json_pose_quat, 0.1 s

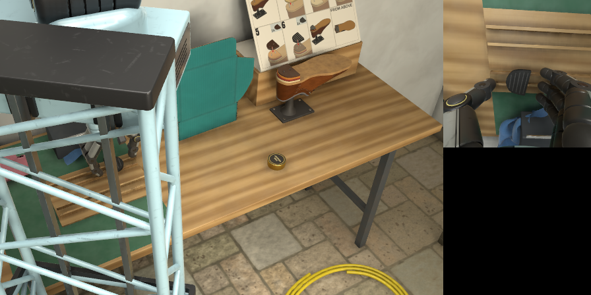R 491 183 52, 0 1 -100, -62 79 0, 86, tips 0 -56 176, 30 54 178, 0 54 178, -30 54 178. Base. Camera -554 -277 1095, 74 10 -67, 16 -99 2
{"arm": {"position": [0.491, 0.183, 0.052], "rotation": [0.003, -0.327, 0.945, 0.002], "gripper": 0.086, "thumb": [0.000, -0.056, 0.176], "index": [0.030, 0.054, 0.178], "middle": [0.000, 0.054, 0.178], "ring": [-0.030, 0.054, 0.178]}, "base": [0.000, 0.000, 0.000]}

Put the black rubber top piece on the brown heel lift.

{"arm": {"position": [0.490, 0.182, 0.042], "rotation": [0.005, -0.328, 0.945, 0.001], "gripper": 0.075, "thumb": [0.000, -0.049, 0.176], "index": [0.030, 0.046, 0.178], "middle": [0.000, 0.046, 0.178], "ring": [-0.030, 0.046, 0.178]}}
